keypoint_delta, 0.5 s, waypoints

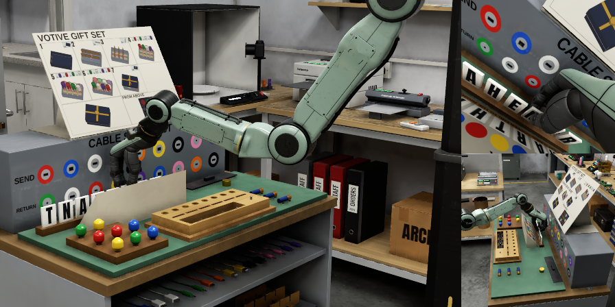R -270 551 1880, 0 100 -1, -75 1 66, 1, tips 19 46 148, 31 66 150, 8 67 149, -13 48 77. Base. Camera 627, 0 24 97, 100 -1 0

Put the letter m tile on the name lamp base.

R502441498496501504503501498t502515495i498493498m499493497r500501494 B500500500
